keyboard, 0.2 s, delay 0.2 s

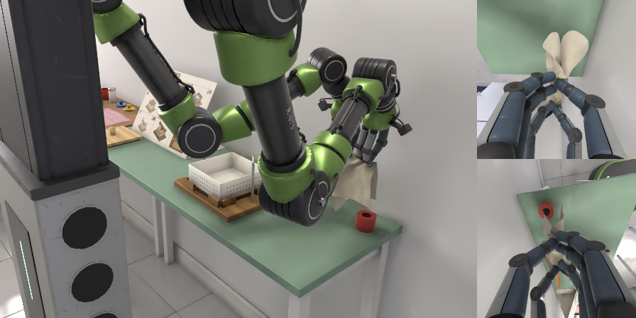R 328 417 1002, -9 99 11, -80 0 -61, 0, tips 0 -5 146, 12 7 146, -12 4 148. L 287 418 1056, 9 99 -12, 79 0 61, 0, tips 0 7 146, 12 -9 146, -12 -5 147. Base. Camera 631, 0 39 92, 100 -1 0

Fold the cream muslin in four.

R> a29 f2 s12 L> a30 f1 s12
